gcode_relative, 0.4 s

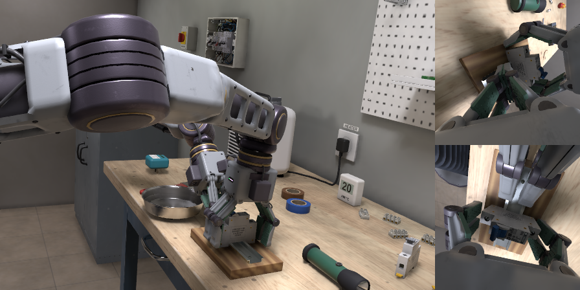R 648 -194 37, -11 0 -99, 99 0 -11, 99. L 648 -134 45, 0 -72 -69, -1 -69 72, 0. Camera 230 -880 402, 45 86 -22, 89 -44 9

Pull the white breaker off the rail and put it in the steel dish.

T1 G91 G1 X0.5 Y0.9 Z14.0 A-0.1 B-3.1 C0.0 S99.0
T2 G91 G1 X0.1 Y0.1 Z0.0
